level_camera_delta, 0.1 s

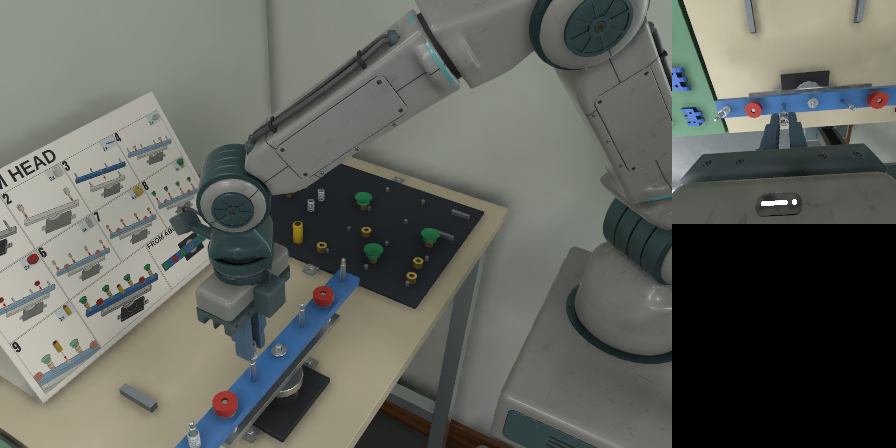R -91 581 527, 1 100 0, 51 0 86, 12. Base. Camera 738, 1 60 80, 100 -2 0

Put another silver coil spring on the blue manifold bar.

R500506500500500500488 B500500500
